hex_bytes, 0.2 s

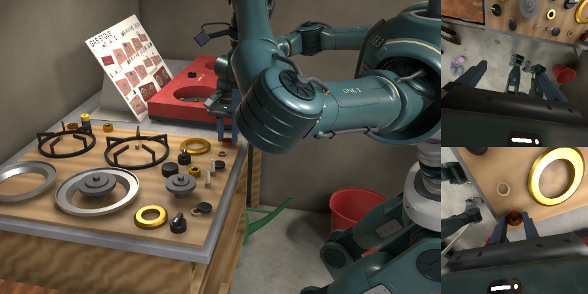R 22 550 1051, 0 100 0, -93 0 38, 32. L 50 317 742, 0 100 0, 28 0 96, 110. Base. Camera 586, 0 48 88, 100 0 0

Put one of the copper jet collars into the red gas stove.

6C77336CB800800800FD2800800800800800800000800800800
